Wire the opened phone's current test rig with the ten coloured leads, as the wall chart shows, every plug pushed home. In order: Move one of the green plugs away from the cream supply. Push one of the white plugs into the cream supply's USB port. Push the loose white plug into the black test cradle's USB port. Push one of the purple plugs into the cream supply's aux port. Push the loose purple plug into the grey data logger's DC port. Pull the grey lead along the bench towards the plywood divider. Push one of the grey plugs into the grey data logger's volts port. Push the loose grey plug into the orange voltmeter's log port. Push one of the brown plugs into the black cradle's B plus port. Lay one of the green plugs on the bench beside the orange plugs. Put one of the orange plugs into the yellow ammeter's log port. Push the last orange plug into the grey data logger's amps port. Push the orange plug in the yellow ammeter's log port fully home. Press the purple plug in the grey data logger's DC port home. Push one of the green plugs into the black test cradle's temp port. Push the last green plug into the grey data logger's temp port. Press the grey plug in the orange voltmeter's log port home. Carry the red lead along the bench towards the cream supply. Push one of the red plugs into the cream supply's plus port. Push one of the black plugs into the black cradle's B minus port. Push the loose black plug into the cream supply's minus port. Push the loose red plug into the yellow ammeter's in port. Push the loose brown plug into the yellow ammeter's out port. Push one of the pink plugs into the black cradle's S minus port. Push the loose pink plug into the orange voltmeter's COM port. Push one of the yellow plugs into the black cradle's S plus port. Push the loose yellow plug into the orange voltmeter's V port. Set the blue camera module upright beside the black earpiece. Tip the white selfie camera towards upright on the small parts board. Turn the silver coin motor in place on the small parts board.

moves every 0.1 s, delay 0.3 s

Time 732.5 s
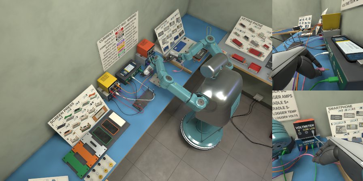C558 R577845545430567475466500594000t516541625i517551625m506545563e677813576 L517859517448583522540500592000t507467624i517448626m506455563e565811460

hold
hold
hold
hold
hold
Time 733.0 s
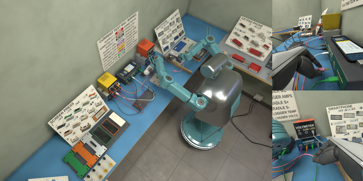C558 R577845545430567475466500594000t516541625i517551626m506545563e677813576 L517859517448583522540500592000t507467624i517449626m506455563e565811460

hold
hold
hold
hold
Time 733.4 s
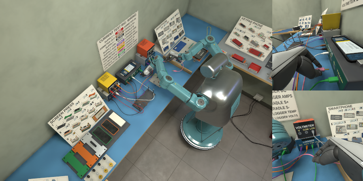C558 R577845545430567475466500594000t516541625i517551626m506545563e677813576 L517859517448583522540500592000t507467624i517449626m506455563e565811460

hold
hold
hold
hold
